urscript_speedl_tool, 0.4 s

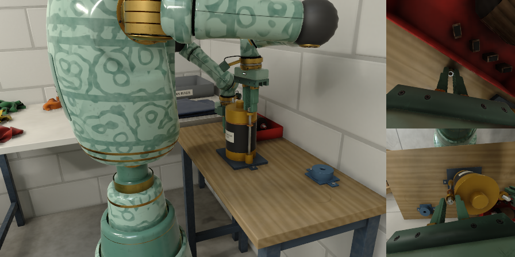R 166 263 895, 1 100 -1, -46 1 89, 23. L 126 448 1187, -1 100 -1, 61 0 -79, 12. Base. Camera 1243, -2 34 94, 100 4 0

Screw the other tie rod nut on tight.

speedl(in_tool([0.000, -0.001, 0.001, 0.00, -0.01, -2.24]), a=5) # right
rq_move(201) # right
speedl(in_tool([0.000, 0.000, 0.000, 0.00, 0.00, 0.00]), a=5) # left
rq_move(255) # left
set_base([0.000, 0.000, 0.000])
